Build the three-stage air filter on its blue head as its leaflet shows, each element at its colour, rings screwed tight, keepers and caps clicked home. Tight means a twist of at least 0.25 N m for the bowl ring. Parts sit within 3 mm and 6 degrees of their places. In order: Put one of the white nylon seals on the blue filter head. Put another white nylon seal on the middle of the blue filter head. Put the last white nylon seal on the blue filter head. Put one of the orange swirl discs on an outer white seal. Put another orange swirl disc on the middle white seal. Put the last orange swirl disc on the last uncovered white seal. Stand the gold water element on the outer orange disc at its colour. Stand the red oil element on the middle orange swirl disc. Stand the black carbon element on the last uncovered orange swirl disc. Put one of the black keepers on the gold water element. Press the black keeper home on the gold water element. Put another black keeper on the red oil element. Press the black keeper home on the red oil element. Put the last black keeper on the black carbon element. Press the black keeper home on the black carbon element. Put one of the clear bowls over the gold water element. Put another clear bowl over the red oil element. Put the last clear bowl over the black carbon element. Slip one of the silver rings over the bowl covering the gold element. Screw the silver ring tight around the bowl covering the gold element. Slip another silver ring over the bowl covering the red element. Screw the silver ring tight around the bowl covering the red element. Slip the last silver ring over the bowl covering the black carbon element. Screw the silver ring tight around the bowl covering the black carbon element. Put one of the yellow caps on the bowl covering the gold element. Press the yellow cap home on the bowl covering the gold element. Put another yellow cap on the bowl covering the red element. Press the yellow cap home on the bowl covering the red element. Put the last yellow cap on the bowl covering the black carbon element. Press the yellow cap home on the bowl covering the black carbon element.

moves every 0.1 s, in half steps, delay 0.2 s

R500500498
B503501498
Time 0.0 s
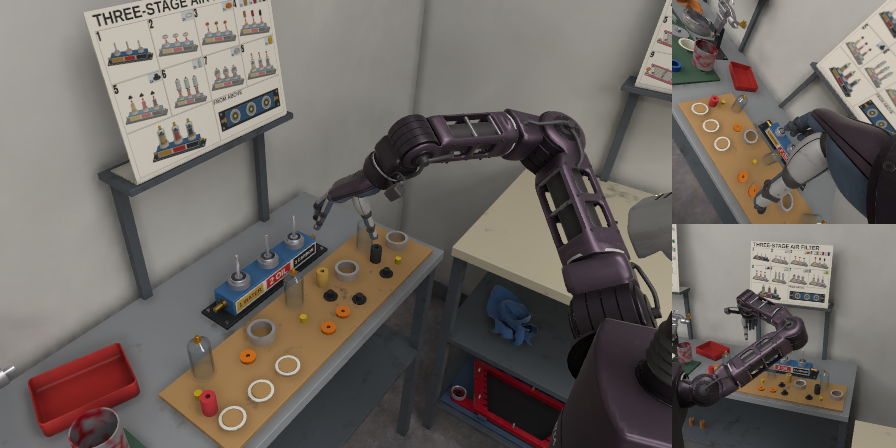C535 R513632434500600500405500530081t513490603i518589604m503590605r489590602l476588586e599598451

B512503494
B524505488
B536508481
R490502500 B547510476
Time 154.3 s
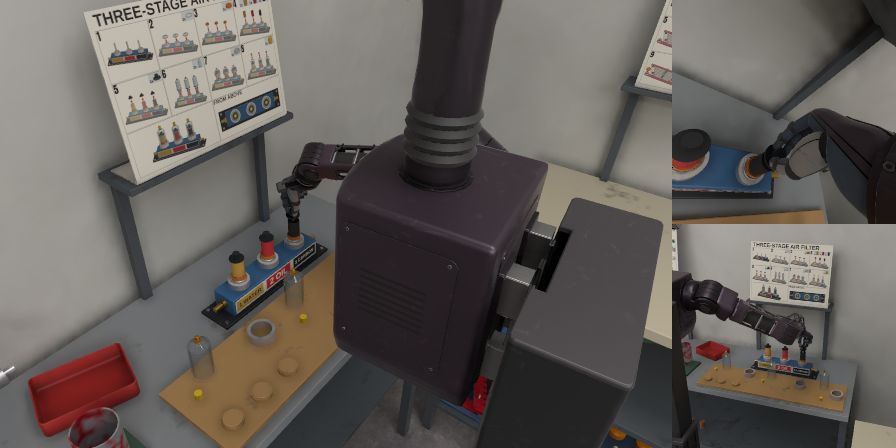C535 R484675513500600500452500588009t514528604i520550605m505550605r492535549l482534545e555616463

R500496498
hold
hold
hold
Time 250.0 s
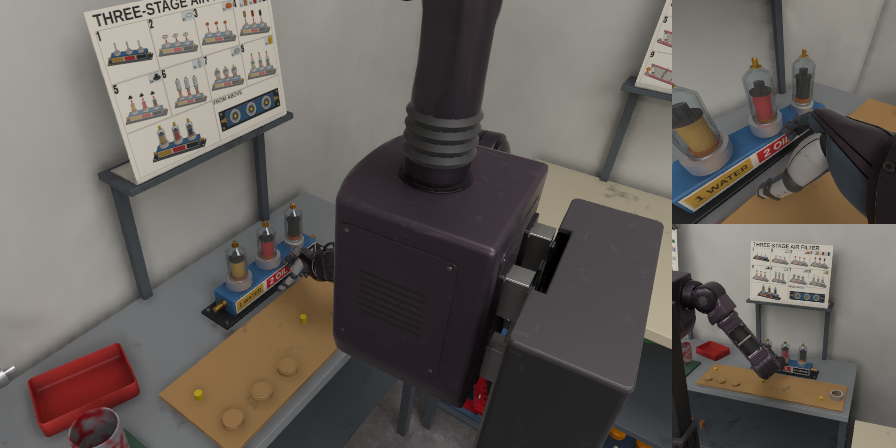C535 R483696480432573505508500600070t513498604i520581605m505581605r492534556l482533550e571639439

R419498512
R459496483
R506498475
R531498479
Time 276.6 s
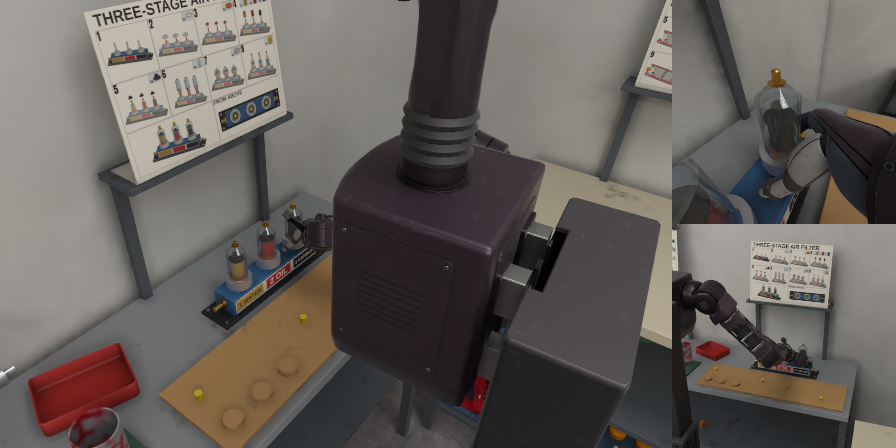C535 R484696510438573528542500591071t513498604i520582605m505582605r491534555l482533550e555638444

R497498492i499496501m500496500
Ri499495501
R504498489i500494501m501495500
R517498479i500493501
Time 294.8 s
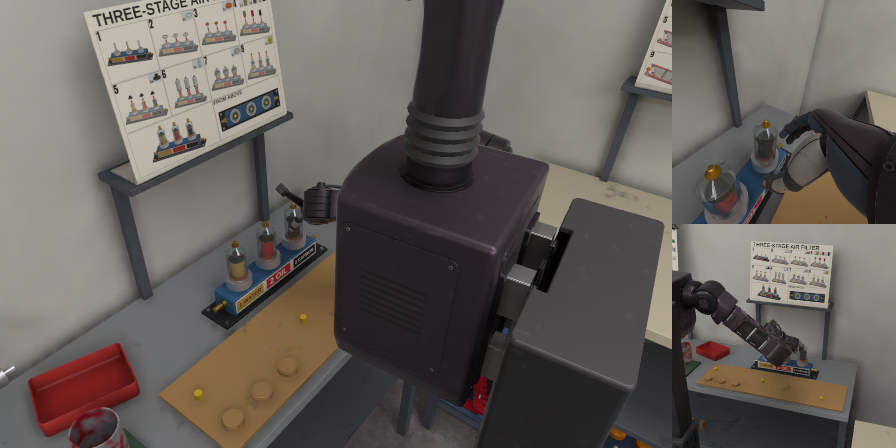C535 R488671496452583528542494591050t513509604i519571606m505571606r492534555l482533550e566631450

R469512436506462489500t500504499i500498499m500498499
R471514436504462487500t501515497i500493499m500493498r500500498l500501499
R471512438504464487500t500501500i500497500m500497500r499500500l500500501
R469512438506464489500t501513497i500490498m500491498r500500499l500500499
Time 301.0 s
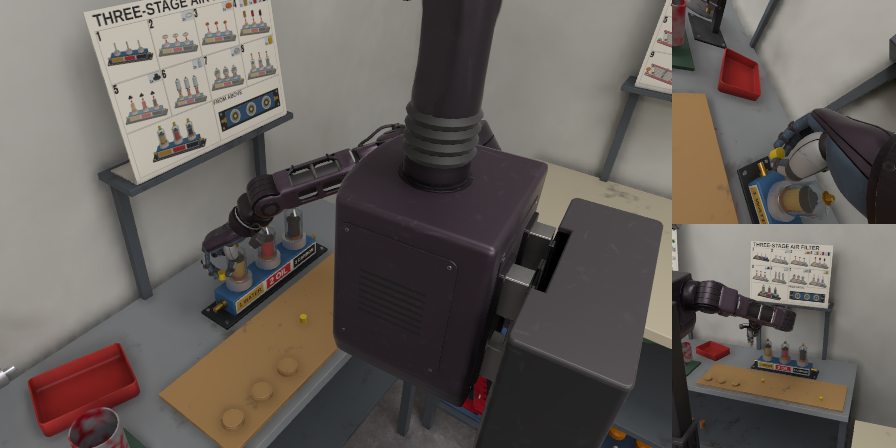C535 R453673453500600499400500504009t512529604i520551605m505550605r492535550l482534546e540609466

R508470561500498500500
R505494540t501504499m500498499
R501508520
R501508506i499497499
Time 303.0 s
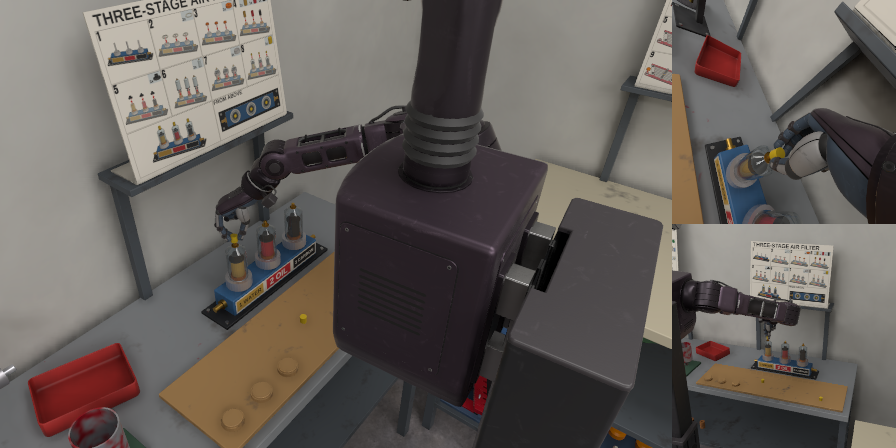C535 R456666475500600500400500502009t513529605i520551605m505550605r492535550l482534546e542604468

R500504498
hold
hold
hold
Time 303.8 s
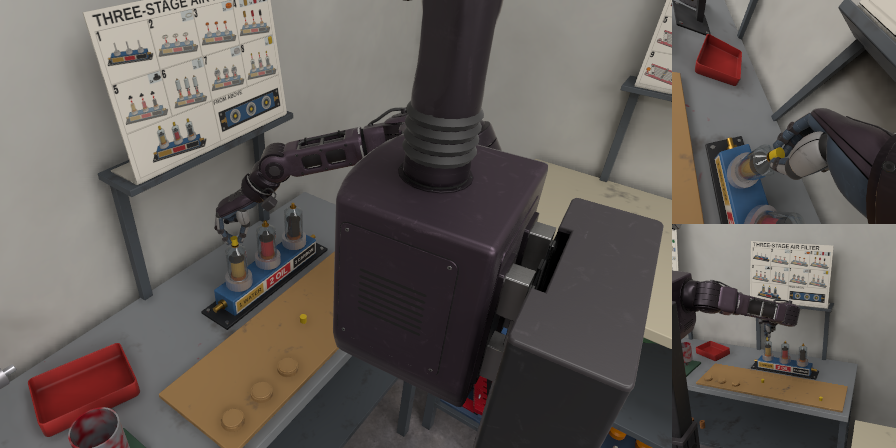C535 R456668475500600500400500502009t513528605i520550606m505549605r492535550l482534546e542605468

Rt500492500i500508500m500509500r500500501l500500501
Rm500507500r500499502
Ri500504500r500498503
Rl500500501
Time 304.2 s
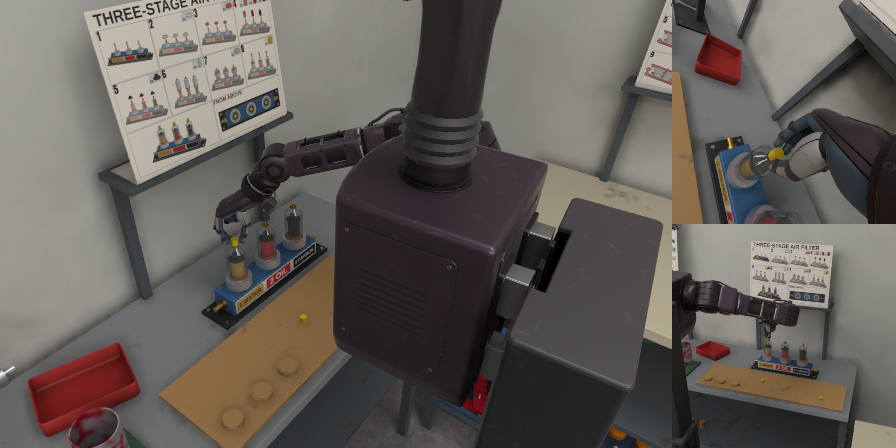C535 R456668475500600500400500502017t513524605i520555606m505554605r492535550l482534546e542605468

Rm500501500r500500502l500500501
Rr500501502l501499503
R501500496r500501502
Rl500500501
R502496498l500500501
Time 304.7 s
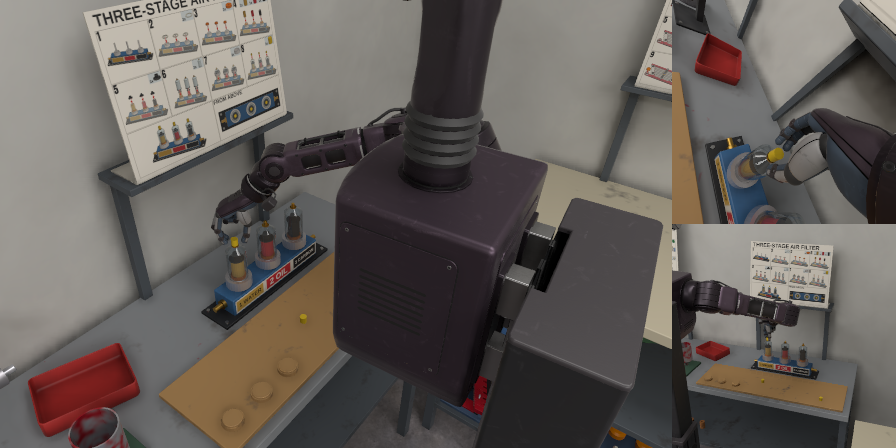C535 R456668475500600500400500502026t513520605i520559606m505559605r492534554l482533549e542605468

R500486498
R500478498
R500478498
R495482497
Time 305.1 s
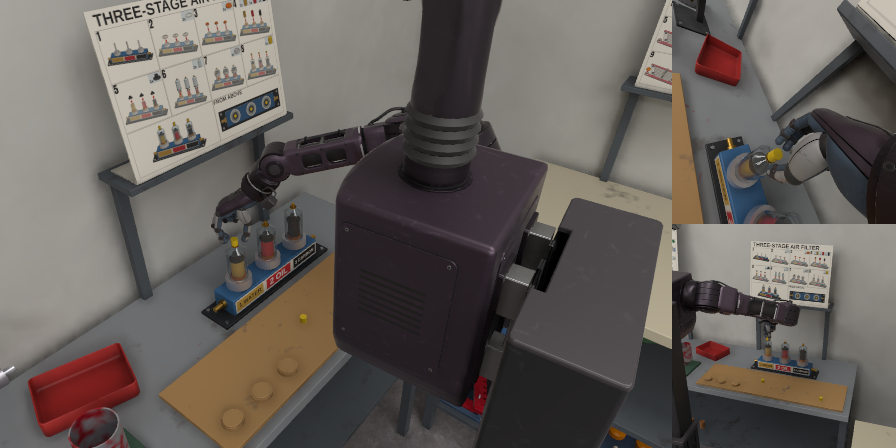C535 R456667475500600500400500502027t513520605i520559606m505559605r492534555l482533550e542604468

R484490499
R475494498
R471498499
R478504500
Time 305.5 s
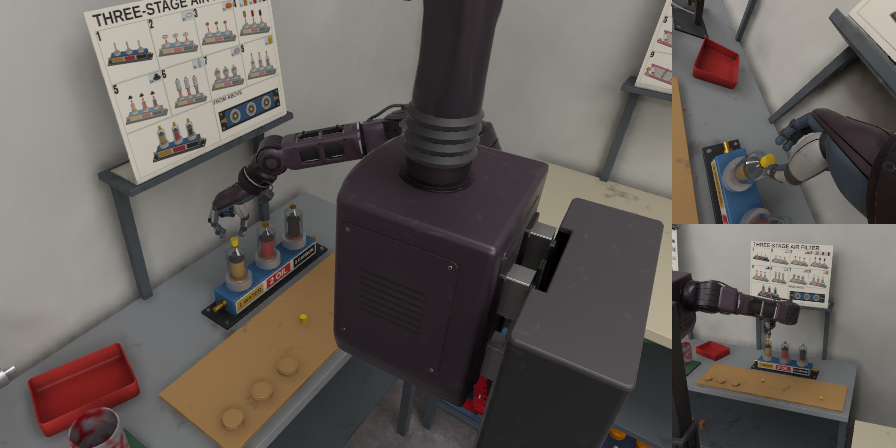C535 R454664475500600500400500502027t513520605i520559606m505559605r492534555l482533550e542603468

R490510500
R498512498
R502514498
R501516496t500501499
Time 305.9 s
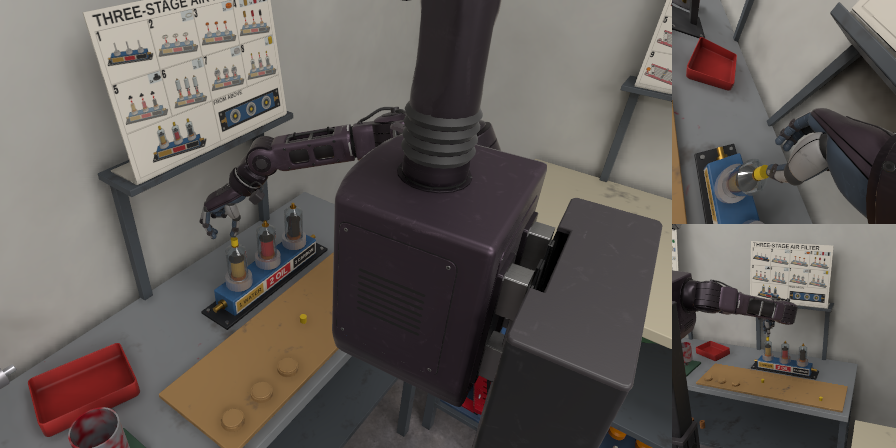C535 R450665476500600500400500502027t513520605i520559606m505559605r492534555l482533550e537604467

R501522496
R502524498
hold
R500516498e500500500
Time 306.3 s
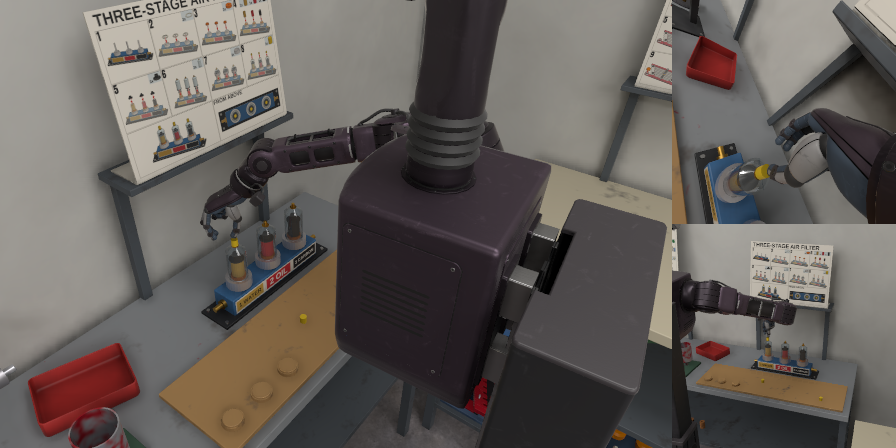C535 R450666475500600500400500502026t512520604i520559606m505559605r492534555l482533550e537605467

R500508498t501500501e502496502
R498500498e505494503
R500492498
R500488498t500500501
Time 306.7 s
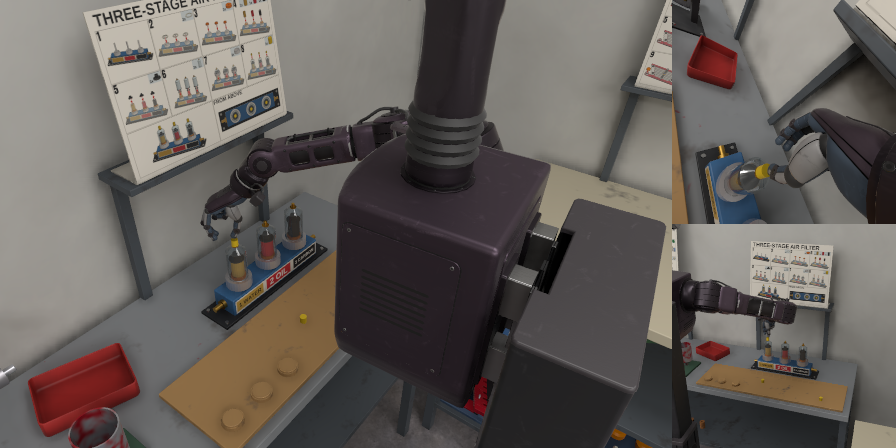C535 R450666475500600500400500502026t512520604i520559606m505559605r492534555l482533550e536604467

hold
R501494496
hold
hold
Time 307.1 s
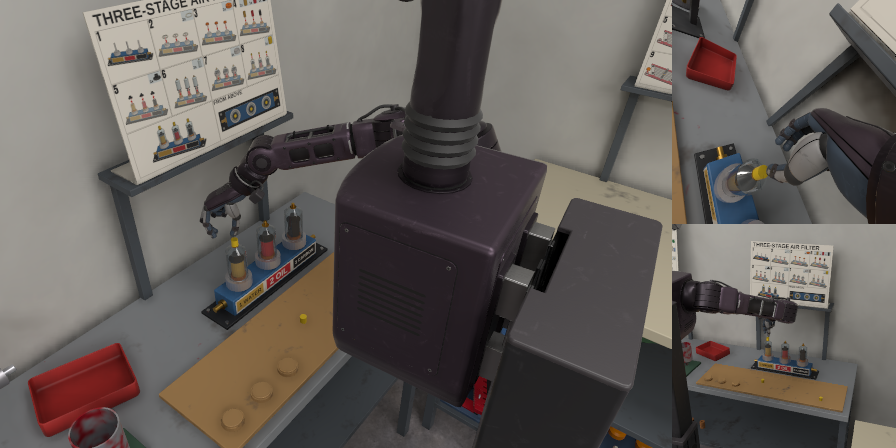C535 R450664476500600500400500502026t513520605i520559606m505559605r492534555l482533550e537603468

R511486492500502500500
R524474486500506500500
R551478475500514500500
R575494465500520500500
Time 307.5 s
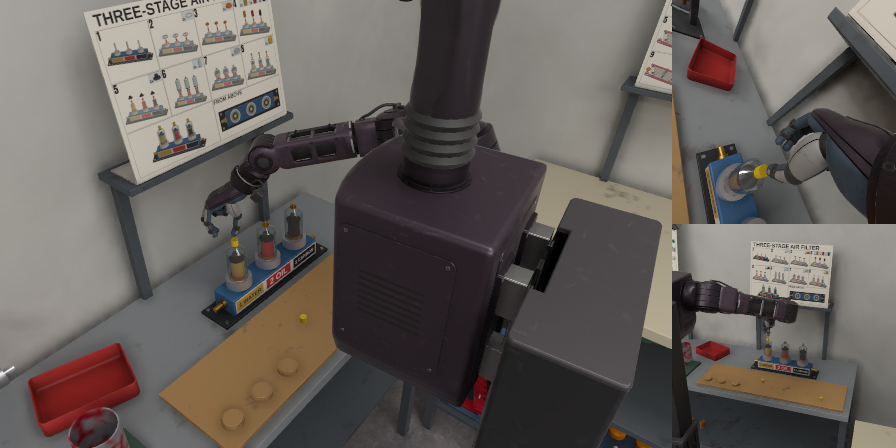C535 R451663475500600500400500502026t513520605i520559606m505559605r492534555l482533550e538603468

R590512458500522500500
R594524456500524500500
R592534456500524498500
R586544457500522498500
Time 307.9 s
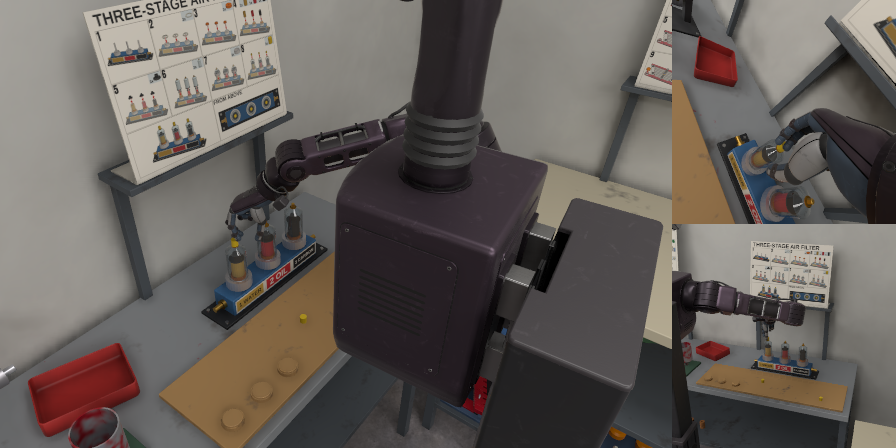C535 R467662468500600500401500517026t513520605i520559606m505559605r492534555l482533550e552600469

R577560463500520500500
R569574466498518500500
R554586473498514500500
R541594481500510498500
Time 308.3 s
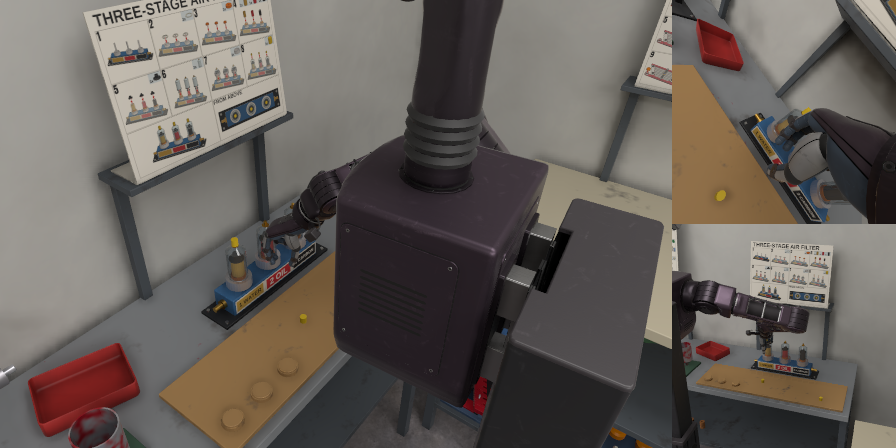C535 R484673460500600500405500532026t513520605i520559606m505559605r492534555l482533550e566602467

R528598485502508498500
R515590491
R507570495500502500500e487538484
R504550497e488524490
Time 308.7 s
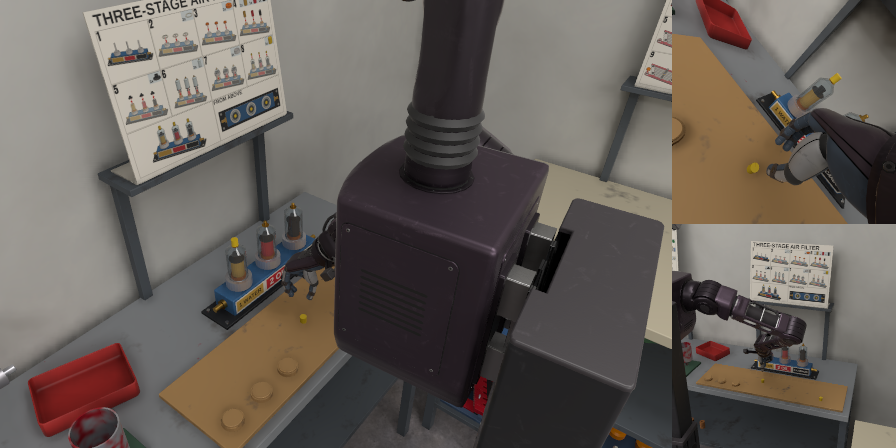C535 R492692457500600500408500539026t513520605i520559606m505559605r492534555l482533550e568610463

R500524498
hold
hold
hold
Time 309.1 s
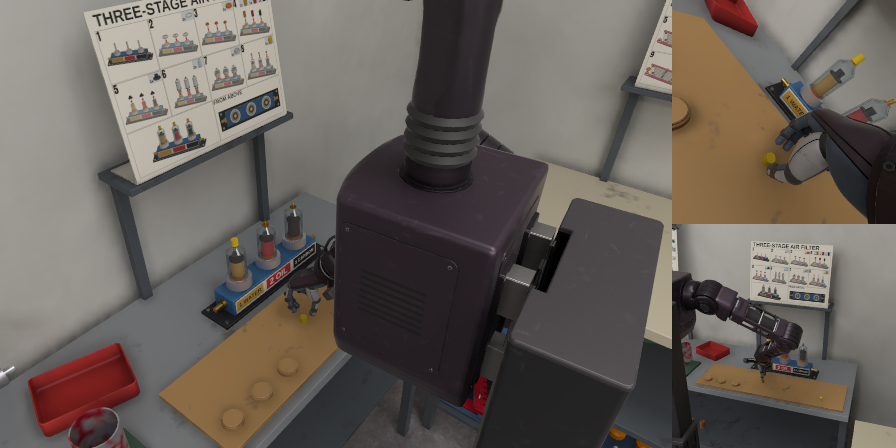C535 R493701456500600500408500539026t513520605i520559606m505559605r492534555l482533550e566616461

hold
R500512498
R500524498t500507499i500494499m500495500
R500528498
R500524498i500494500m500495500
R500514498t500504500i500496500m500495500
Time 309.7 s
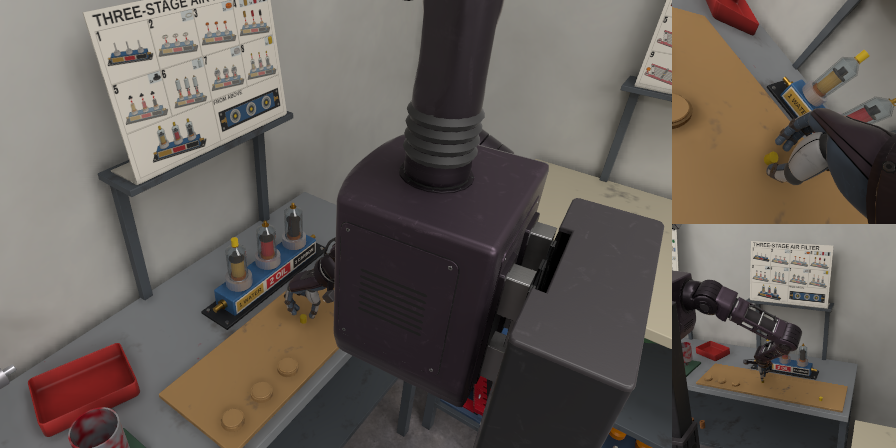C535 R493703456500600500408500539024t513521605i520558606m505558605r492534555l482533550e566618460

Rt500499500i499500500m500499500
Rt500504499i499498499m500497499r500500499l500500499
Rt500506498i499497499m500497499r500500497l500500498
hold
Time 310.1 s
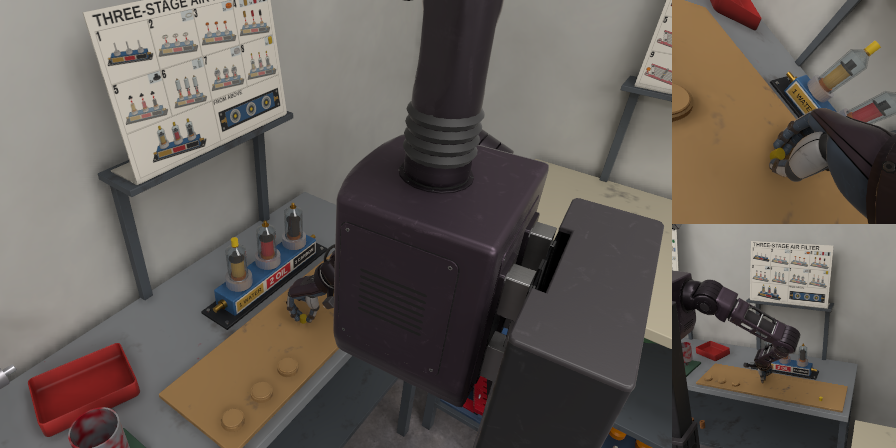C535 R493707456500600500408500539012t513527604i520552605m505552605r492534555l482533550e565620459

Rl501500498
Rt501504499r500500498l501500498
Rr500500498
Rr500500498l500500498
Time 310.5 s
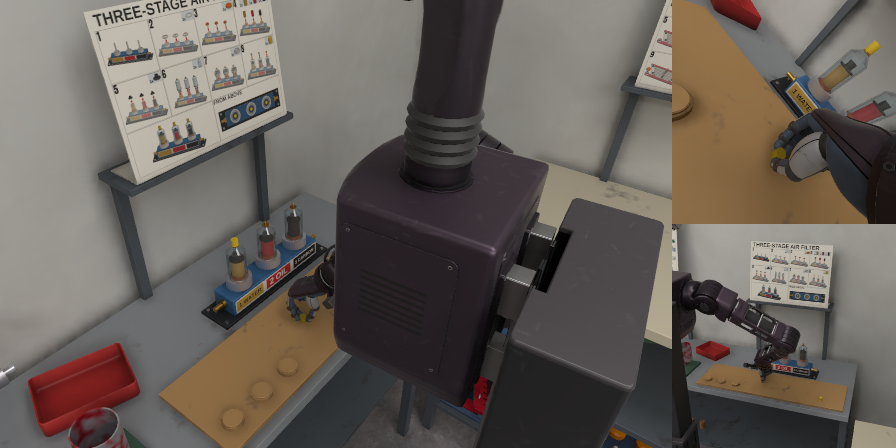C535 R493707456500600500408500539009t512529604i520551605m505551605r492534553l482533548e565620459

R498490500r500501498
R496472503
R490452514
R478436528
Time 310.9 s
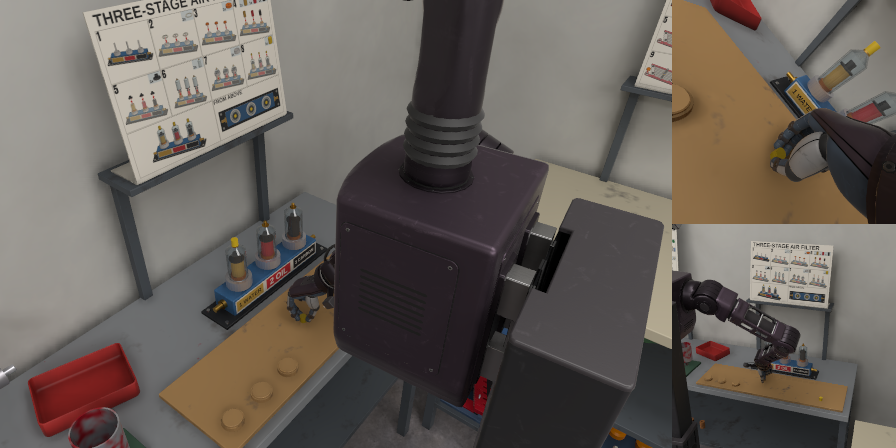C535 R493706456500600500408500539009t513529604i520551605m505550605r492534550l482533546e565619459

R469426544
R463424555
R461424559500498500500
R460422564
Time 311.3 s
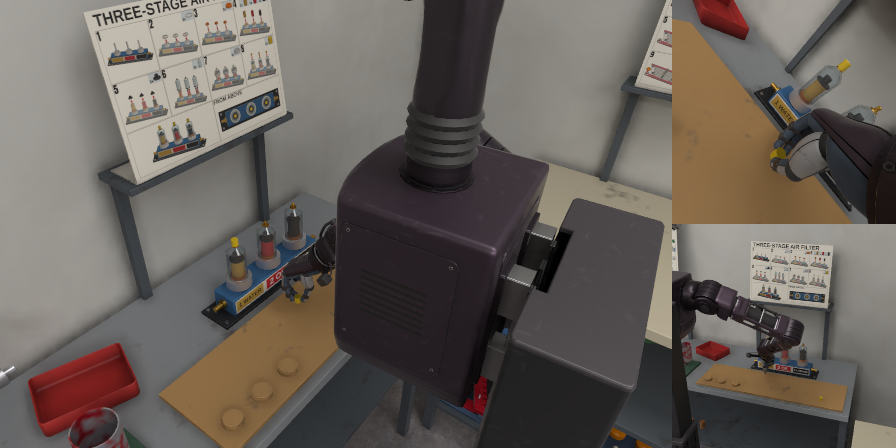C535 R489694462500600500408500539009t513529604i520551605m505550605r492535550l482533546e565612463

R460424562
R460424562
R460424562500498500500
R461426559
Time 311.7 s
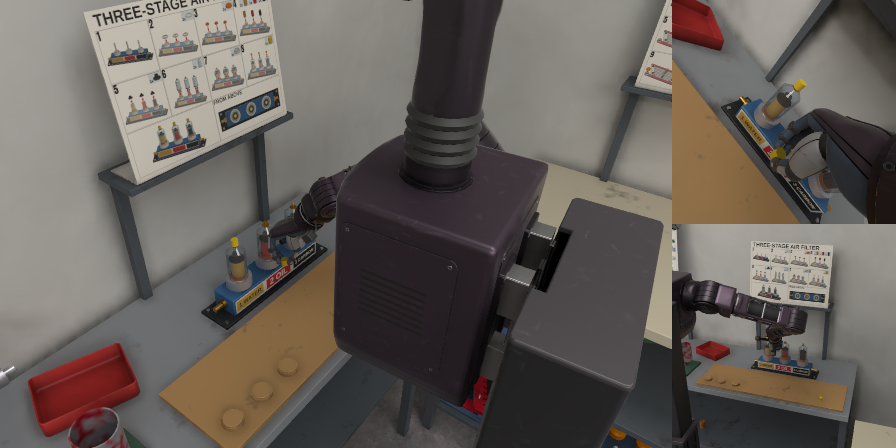C535 R481679475500600500408500538009t513529604i520551605m505550605r492535550l482533546e562603467

R463436557
R466454550e471482507
R476480537e472490505
R485506521
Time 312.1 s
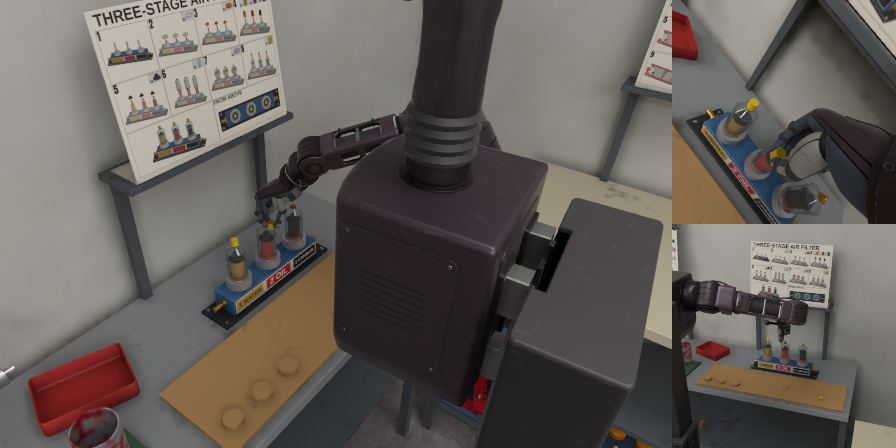C535 R474664488500600499407500537009t513529604i520551605m505550605r492535550l482533546e557597470

R493518509
hold
hold
hold
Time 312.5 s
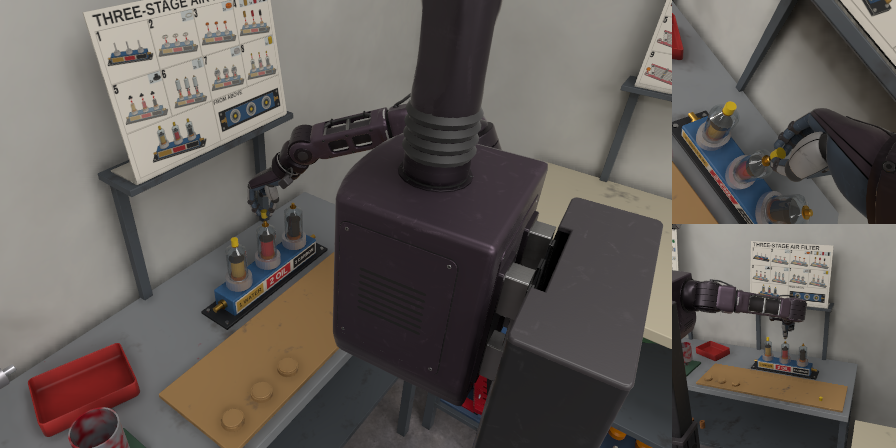C535 R470664494500600499407501537009t513529604i520551605m505550605r492535550l482533546e553597470

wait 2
R500500498
R500504498
R500508498
R502510498
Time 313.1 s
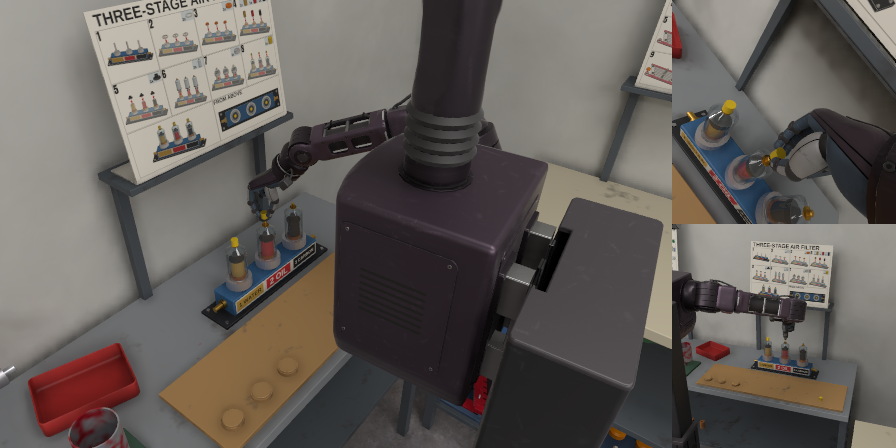C535 R470664494500600500407500537009t513529604i520551605m505550605r492535550l482533546e552597470

R501508496
R499508496
R500506498
R500506498
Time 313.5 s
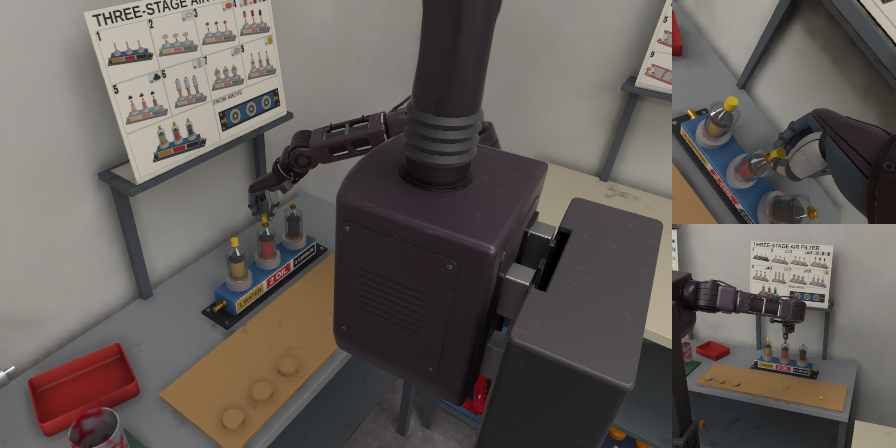C535 R470666494500600500407500537009t513529604i520551605m505550605r492535550l482533546e552598470

R500506498
R499506496
R499504496
hold
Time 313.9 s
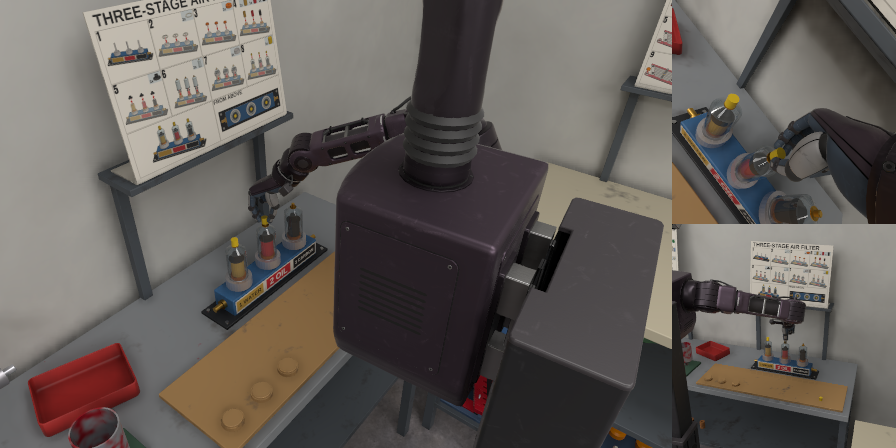C535 R470668494500600500407500537009t513529604i520551605m505550605r492535550l482533546e552599470

R500500498
hold
hold
Rt500502500i500499500
